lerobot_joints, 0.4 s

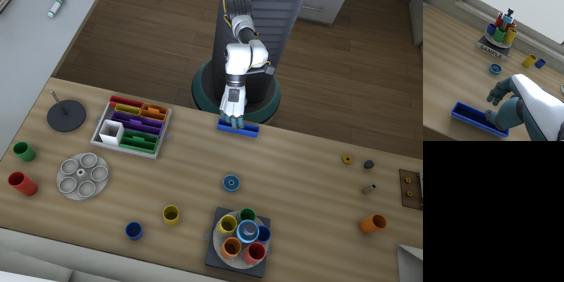R joints 37 -8 79 -8 -73 23, 645 -156 848, 7 23 -97, 96 -29 0, 14, tips 15 33 124, 24 61 125, 7 62 125, -10 40 66, -21 39 59. Torso joints 314. Base. Camera 1183 -359 1737, -46 10 -88, 6 99 8
{"j1.pos": 37.1, "j2.pos": -8.2, "j3.pos": 78.6, "j4.pos": -8.0, "j5.pos": -73.2, "j6.pos": 23.1, "grip.pos": 15, "thumb_x.pos": 14.6, "thumb_y.pos": 32.6, "thumb_z.pos": 124.0, "index_x.pos": 24.0, "index_y.pos": 61.5, "index_z.pos": 125.0, "middle_x.pos": 6.7, "middle_y.pos": 61.7, "middle_z.pos": 125.2, "ring_x.pos": -9.7, "ring_y.pos": 40.3, "ring_z.pos": 65.8, "little_x.pos": -21.4, "little_y.pos": 39.2, "little_z.pos": 59.5, "t1.pos": 313.6, "forward.pos": 0.0, "left.pos": 0.0, "turn_left.pos": 0.0}

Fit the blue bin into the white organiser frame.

{"j1.pos": 36.8, "j2.pos": -8.5, "j3.pos": 77.1, "j4.pos": -9.0, "j5.pos": -71.6, "j6.pos": 23.2, "grip.pos": 15, "thumb_x.pos": 14.5, "thumb_y.pos": 32.2, "thumb_z.pos": 124.1, "index_x.pos": 24.0, "index_y.pos": 60.9, "index_z.pos": 125.1, "middle_x.pos": 6.7, "middle_y.pos": 61.8, "middle_z.pos": 125.2, "ring_x.pos": -9.7, "ring_y.pos": 40.3, "ring_z.pos": 65.3, "little_x.pos": -21.2, "little_y.pos": 39.2, "little_z.pos": 59.2, "t1.pos": 313.6, "forward.pos": 0.1, "left.pos": -0.1, "turn_left.pos": 0.0}
